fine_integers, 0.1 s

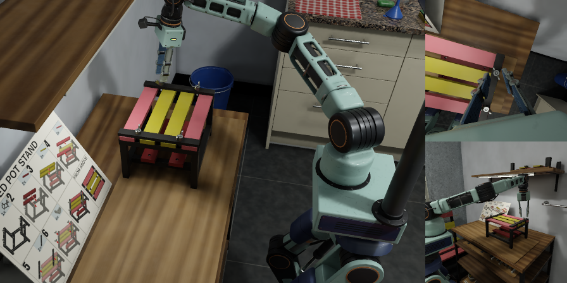R 616 -298 242, 16 0 -99, 50 -86 9, 36. Base. Camera 278 1008 1064, 9 -77 -64, -99 -16 5
61627,-29774,24237,29759,8158,2377,3599,0,0,0

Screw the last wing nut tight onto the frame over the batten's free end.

61682,-29756,23875,29737,8699,1934,3600,-11,9,0
